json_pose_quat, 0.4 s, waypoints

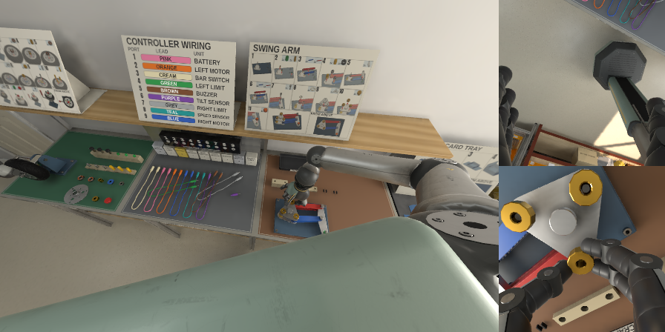R 376 -289 888, 0 0 -100, 79 61 0, 16, tips 0 -18 144, 23 8 146, 0 16 146, -23 78 145. L 361 428 1402, 0 0 -100, 0 -100 0, 126, tips 0 76 145, 23 -74 147, 0 -74 147, -23 -74 147. Base. Head -13 56. Camera 123 -16 1638, 54 -13 -83, -22 -97 0
{"right": {"position": [0.376, -0.289, 0.888], "rotation": [0.001, 0.440, 0.898, -0.001], "gripper": 0.016, "thumb": [0.000, -0.018, 0.144], "index": [0.023, 0.008, 0.146], "middle": [0.000, 0.016, 0.146], "ring": [-0.023, 0.078, 0.145]}, "left": {"position": [0.361, 0.428, 1.402], "rotation": [0.000, 1.000, 0.000, -0.001], "gripper": 0.126, "thumb": [0.000, 0.076, 0.145], "index": [0.023, -0.074, 0.147], "middle": [0.000, -0.074, 0.147], "ring": [-0.023, -0.074, 0.147]}, "base": [0.000, 0.000, 0.000], "head": [-0.227, 0.976]}

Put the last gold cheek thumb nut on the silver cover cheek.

{"right": {"position": [0.370, -0.291, 0.888], "rotation": [0.003, 0.775, 0.632, -0.002], "gripper": 0.001, "thumb": [0.000, 0.006, 0.132], "index": [0.023, -0.009, 0.137], "middle": [0.000, -0.007, 0.136]}, "left": {"rotation": [0.001, 1.000, 0.000, -0.001]}, "head": [-0.225, 0.976]}
